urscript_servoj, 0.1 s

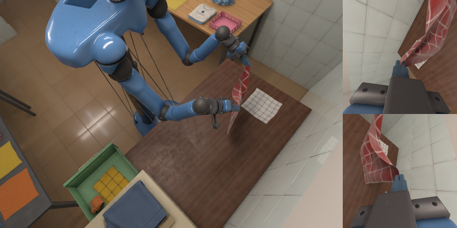R joints 4 25 121 31 -94 -90, 629 -141 438, 70 47 -54, 61 0 79, 2. L joints -6 25 126 3 -98 -86, 627 147 440, 78 -14 -61, -62 0 -79, 2. Torso joints 747. Base. Camera 530 -596 1232, -22 37 -90, 93 36 -8
servoj([0.0761, 0.4296, 2.1181, 0.5494, -1.6450, -1.5761]) # right
rq_move(250) # right
servoj([-0.1021, 0.4375, 2.1914, 0.0580, -1.7156, -1.4973]) # left
rq_move(250) # left
set_torso([0.747])
set_base([0.000, 0.000, 0.0000])

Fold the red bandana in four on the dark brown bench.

servoj([0.0793, 0.4293, 2.1168, 0.5527, -1.6441, -1.5787]) # right
rq_move(255) # right
servoj([-0.1057, 0.4386, 2.1900, 0.0539, -1.7157, -1.4957]) # left
rq_move(254) # left
set_base([-0.018, -0.028, 0.1238])
